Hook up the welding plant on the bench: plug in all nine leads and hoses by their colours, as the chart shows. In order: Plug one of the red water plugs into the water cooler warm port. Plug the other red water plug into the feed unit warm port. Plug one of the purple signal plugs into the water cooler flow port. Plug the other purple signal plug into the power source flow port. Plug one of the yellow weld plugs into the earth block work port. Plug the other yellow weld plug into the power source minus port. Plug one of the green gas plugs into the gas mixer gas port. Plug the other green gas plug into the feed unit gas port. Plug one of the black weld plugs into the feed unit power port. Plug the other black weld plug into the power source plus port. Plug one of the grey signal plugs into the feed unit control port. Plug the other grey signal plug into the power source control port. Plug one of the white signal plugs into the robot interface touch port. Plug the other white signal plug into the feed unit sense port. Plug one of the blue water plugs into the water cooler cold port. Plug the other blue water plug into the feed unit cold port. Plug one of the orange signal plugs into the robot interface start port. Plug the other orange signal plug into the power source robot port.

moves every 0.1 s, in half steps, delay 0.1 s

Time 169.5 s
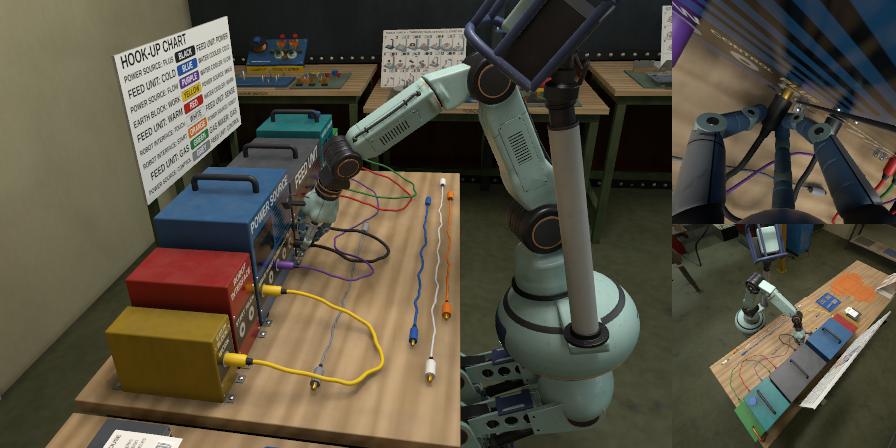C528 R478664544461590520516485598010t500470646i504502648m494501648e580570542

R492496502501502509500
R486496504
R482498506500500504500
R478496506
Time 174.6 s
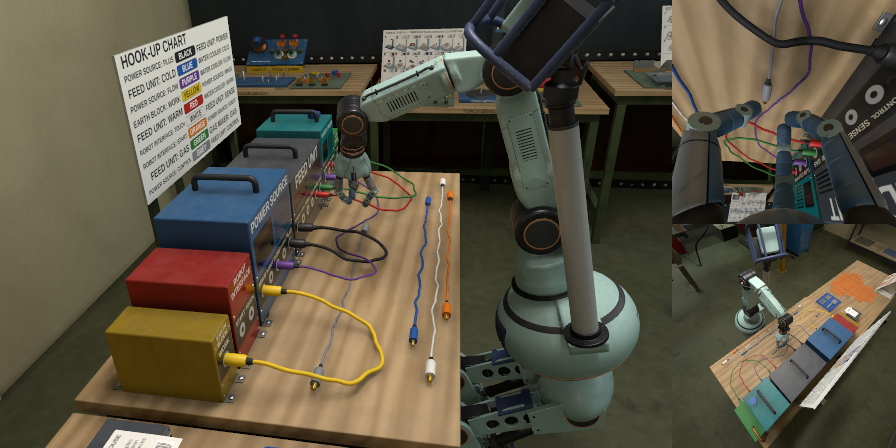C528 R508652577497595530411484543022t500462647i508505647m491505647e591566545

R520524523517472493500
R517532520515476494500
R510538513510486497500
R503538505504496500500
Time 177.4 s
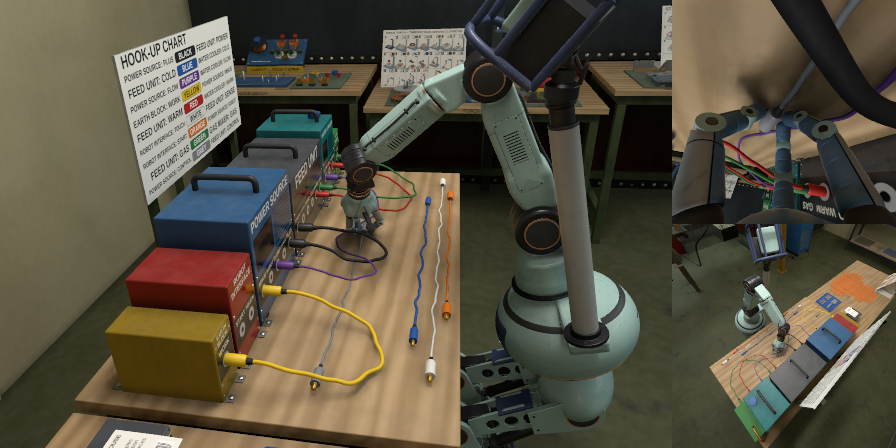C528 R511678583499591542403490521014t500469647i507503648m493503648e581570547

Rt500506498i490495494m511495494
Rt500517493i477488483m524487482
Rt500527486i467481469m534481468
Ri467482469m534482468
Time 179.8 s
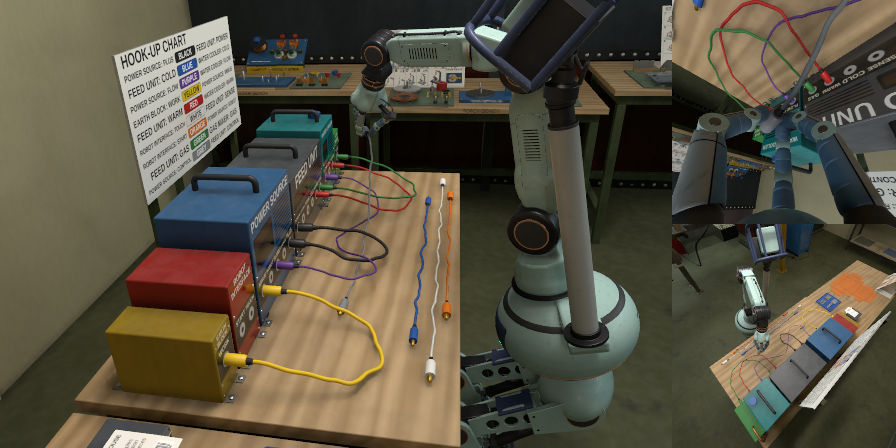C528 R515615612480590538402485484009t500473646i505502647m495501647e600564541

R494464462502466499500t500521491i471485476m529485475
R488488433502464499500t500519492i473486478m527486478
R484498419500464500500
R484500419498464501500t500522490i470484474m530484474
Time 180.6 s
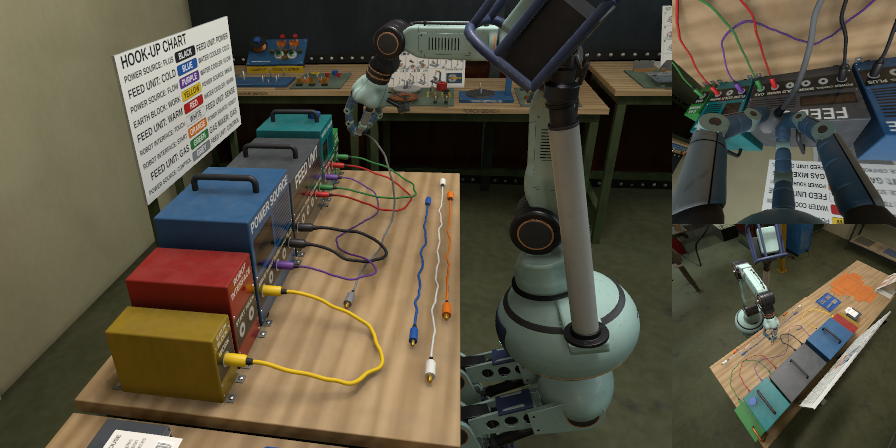C528 R510610584463590523425486436008t500473645i505502647m495501647e612563537

R482536441497462499500m535481466
R478552455498464501500
R475574470498466501500
R475592485499468498500
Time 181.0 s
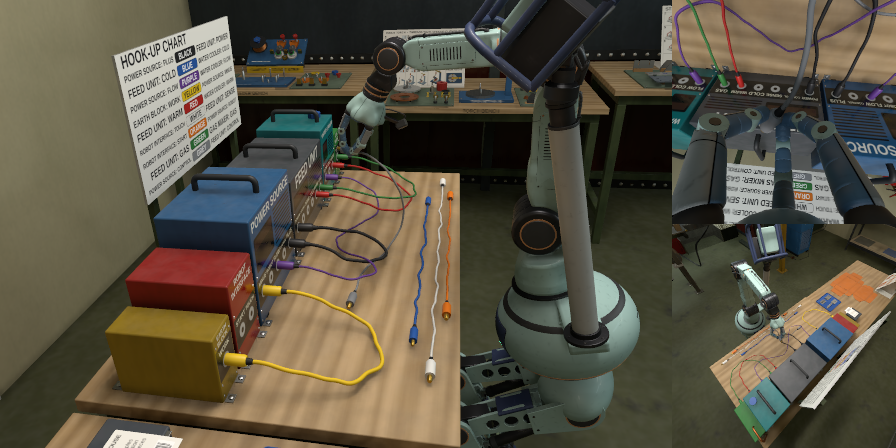C528 R505622571458590510448485416008t500473645i505502647m495501647e614562538

R474600492499468498500
R475602496498470501500
R476600498498472501500
R475598496500472500500
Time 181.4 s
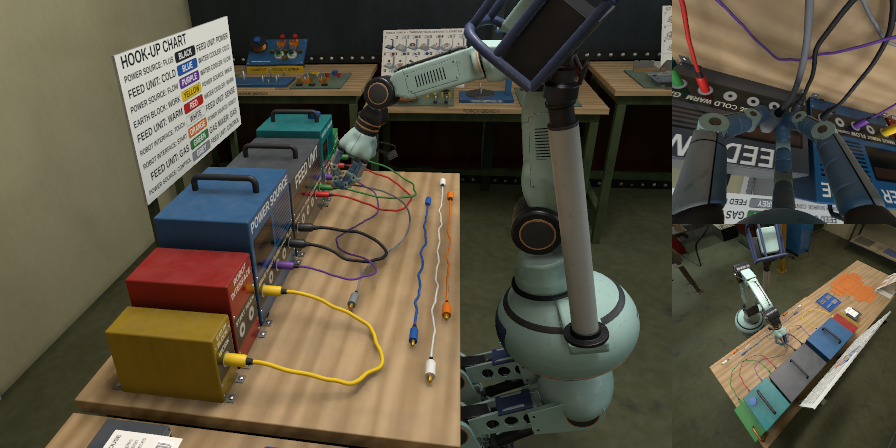C528 R499644569457590500469485406008t500473645i505502647m495501647e604563541

R471590498500476500500
R469578502500482500500
R468558505501490502500
R473536505
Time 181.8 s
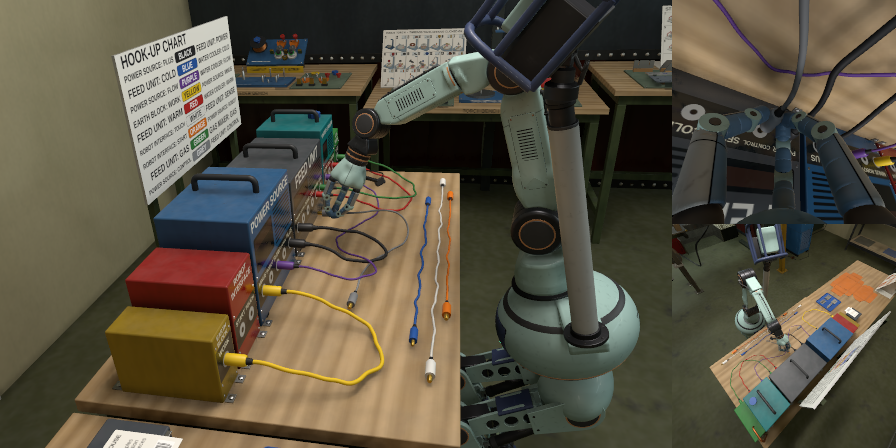C528 R493660569458591494482485403008t500473645i505502647m495501647e594565545

R485518502
Rt500524488i468483470m533483469
R500500500t500518492i474486478m527486478
hold
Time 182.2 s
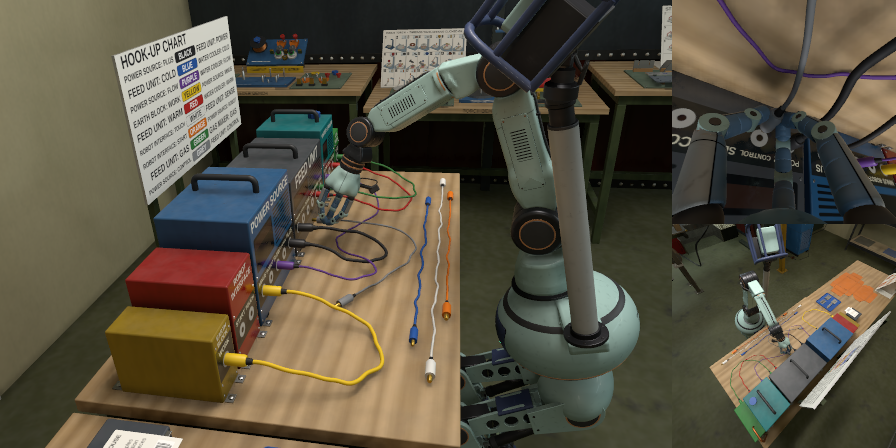C528 R490663570457590494482485403009t500473645i505502647m495501647e589567547

hold
Rt500519492
hold
hold
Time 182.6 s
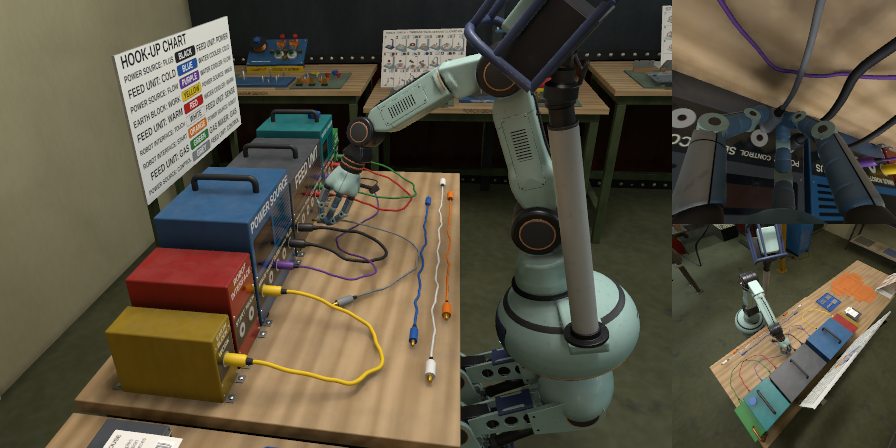C528 R490663570457590494482485403009t500473645i505502647m495501647e589567547

hold
R487496501
R473492502
R473496502500502500500
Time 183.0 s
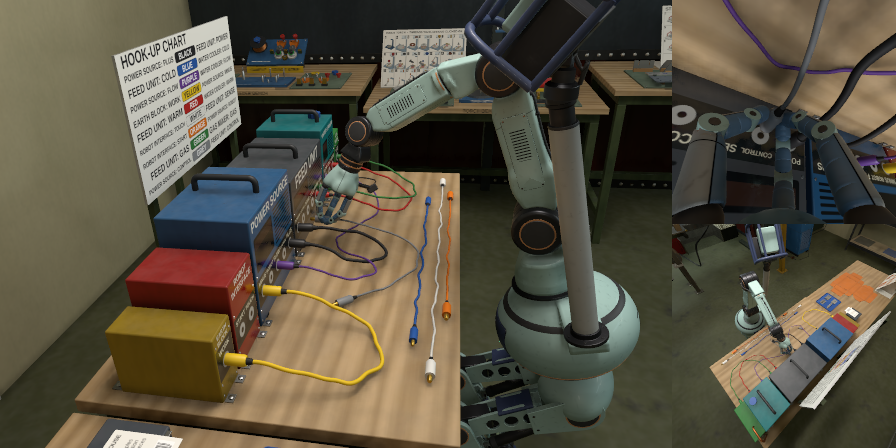C528 R488663570457590494482485403009t500473645i505501647m495501647e588567547

R478498502
R485498502499500503500
R489500502
R494500501
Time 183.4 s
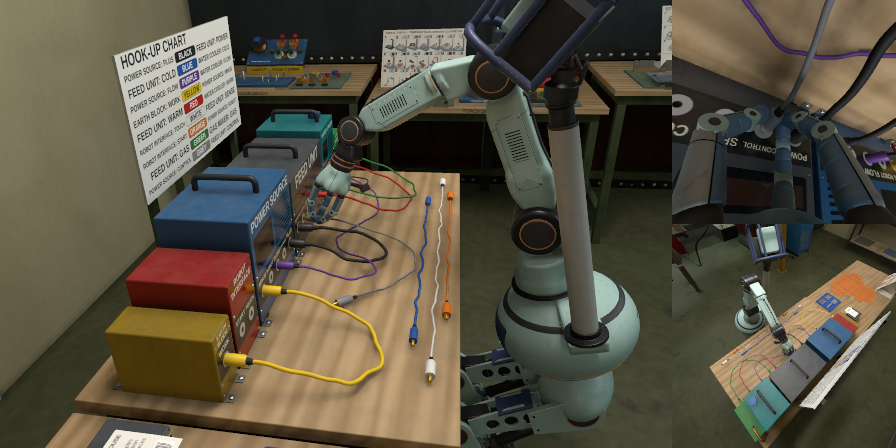C528 R484662570457590494482485403009t500473645i505501647m495501647e585568548

hold
Rt500522490i470484474m530484474
Rt500525488i468483470m532483470
Rt500527486i465482466m535481465
R492500502
R488500503m535482466
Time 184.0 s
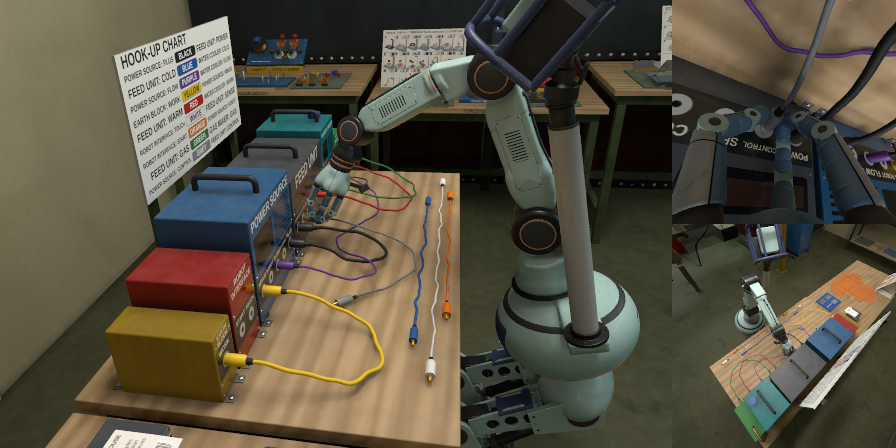C528 R483662570457590494482485403008t500473645i505501647m495501647e584568548

R483500503
R483500503
R481498504
R479500503
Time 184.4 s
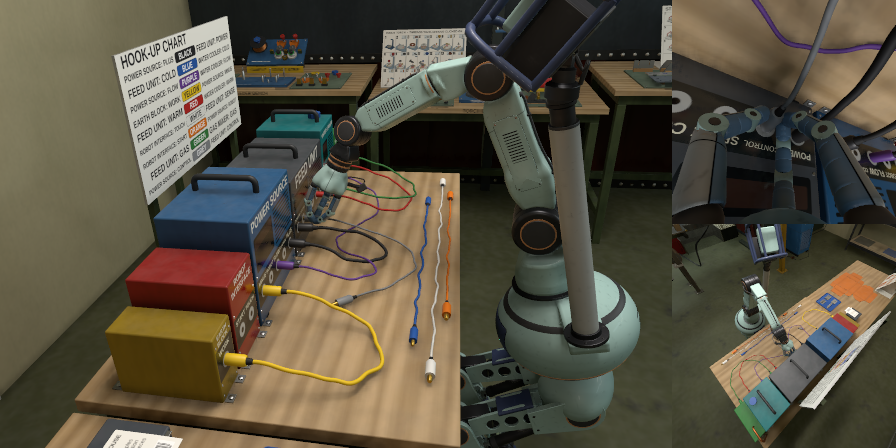C528 R482662570457590494481485403008t500474645i506501647m496501646e582569549

R481502504
hold
R488500503
hold
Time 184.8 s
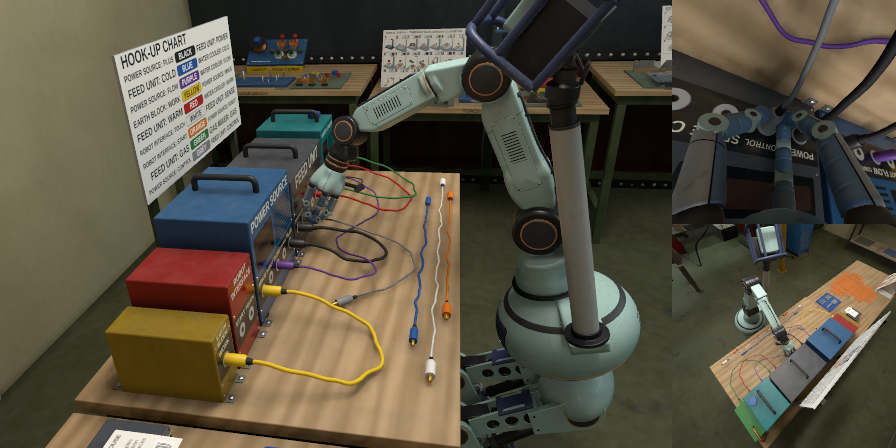C528 R480662571457590494481485403008t500474645i506502647m497501646e581570549

R489500502
R498500501
R506500499
R506500499
Rt500524489i467483470m532483470
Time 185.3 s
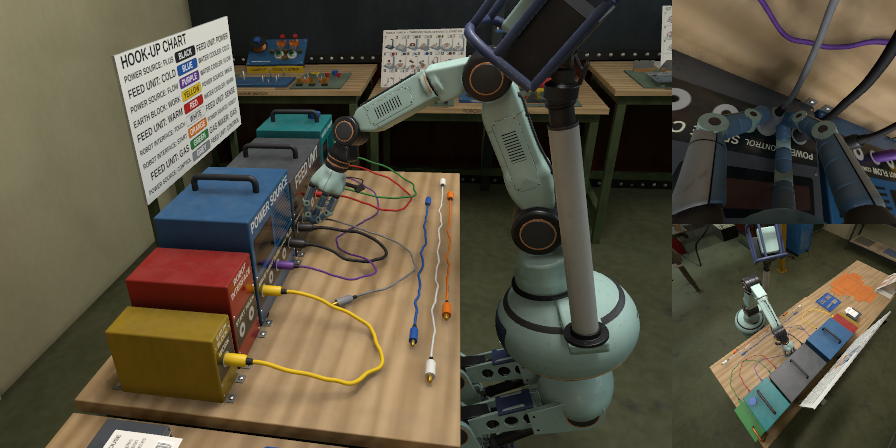C528 R481662571456590494481485403008t500474645i506502647m496501647e582569549

Rt500525488i466482468m533482468
Rt500526487i465481466m534481466
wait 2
Rt500489500i497500497m503500497
Rt500484499i503503500m495504500
Rt500484499m496504500
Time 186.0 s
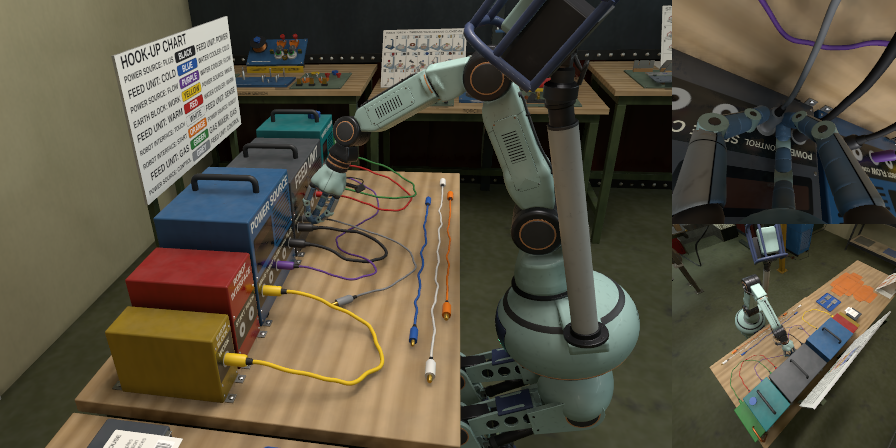C528 R481662570456590494482485403009t500472645i506501647m496501647e583569549

R503500501t500490500
Rt500502501
Rt500506502
Rt500506502
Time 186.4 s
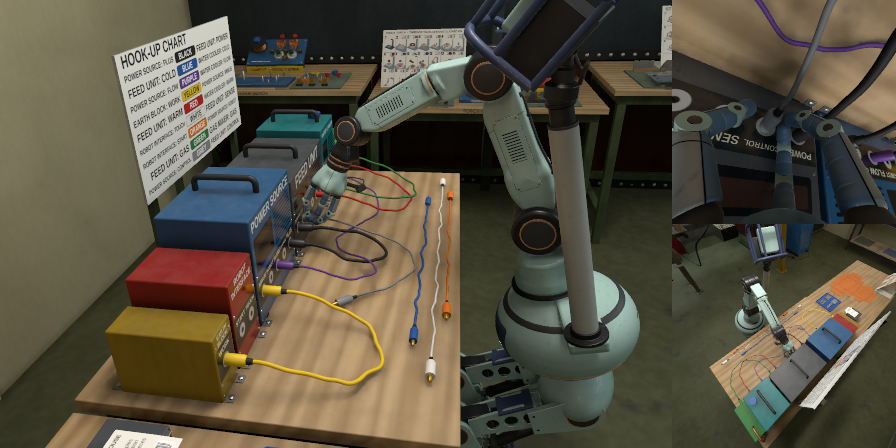C528 R481662570456590494482485403025t500458645i508504647m492505647e583569549

hold
hold
Rt500501500
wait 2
R508480498
